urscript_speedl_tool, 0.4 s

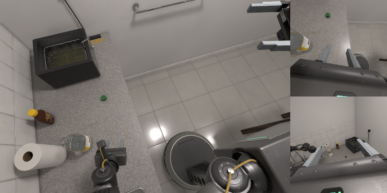R 292 270 301, -100 8 3, 3 -4 100, 110. L -121 673 45, -4 80 60, 100 0 6, 51. Camera 915, 2 93 37, 100 -2 0

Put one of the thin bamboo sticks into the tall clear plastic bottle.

speedl(in_tool([0.000, 0.000, 0.000, 0.00, 0.00, 0.00]), a=5) # right
rq_move(0) # right
speedl(in_tool([-0.204, 0.023, 0.126, 0.09, -0.16, -0.17]), a=5) # left
rq_move(158) # left
